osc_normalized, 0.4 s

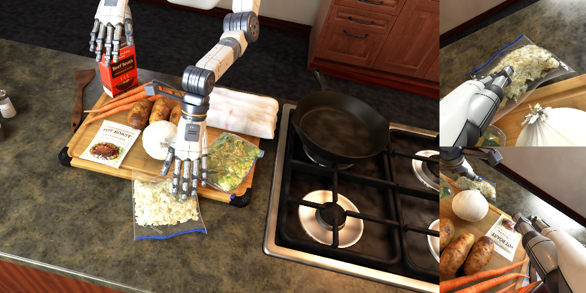R 396 -84 204, -6 16 -99, 100 2 -6, 28, tips 56 104 74, 26 143 97, 5 150 106, -18 145 98, -40 123 85. L 614 125 45, -16 -17 -97, -94 -26 20, 29, tips 55 -104 75, 26 -142 99, 4 -154 101, -18 -145 98, -40 -123 85. Camera 1151 276 741, -66 -7 -75, -21 97 10

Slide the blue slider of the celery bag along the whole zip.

[0.000, 0.000, 0.000, 0.000, 0.000, 0.000, 0.42, 0.000, 0.000, 0.000, 0.000, 0.000, 0.000, 0.000, 0.000, 0.000, 0.000, 0.000, 0.000, 0.000, 0.000, 0.000, 0.001, 0.012, -0.097, 0.004, 0.005, -0.014, 0.42, 0.000, 0.000, 0.000, -0.004, 0.001, -0.004, 0.000, 0.000, 0.000, 0.000, 0.000, 0.000, 0.000, 0.000, 0.000]
